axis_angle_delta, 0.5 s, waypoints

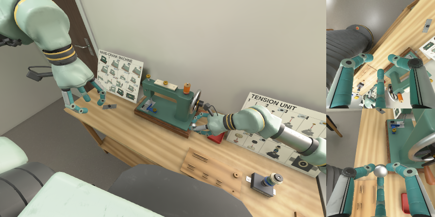R 468 -2 200, 13 70 -70, 77 -51 -37, 28, tips 0 -23 146, 20 11 147, -18 10 146. L 305 349 398, -1 0 -100, 50 86 -1, 40, tips 0 28 146, 24 -14 147, -24 -14 146. Base. Head 19 48. Camera 100 27 700, 63 22 -74, 32 -95 0

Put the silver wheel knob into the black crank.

right position: 5.3 -6.5 3.3; rotation: 0.70 0.57 -0.43 38.5; gripper: 1.3; thumb: 0.0 0.9 -0.4; index: -1.2 -0.9 -0.5; middle: 1.2 -0.7 -0.6
left position: 0.0 0.0 0.0; thumb: 0.0 -0.1 0.0; index: 0.0 0.0 0.0; middle: 0.1 0.0 0.0
base: 0.0 0.0 0.0
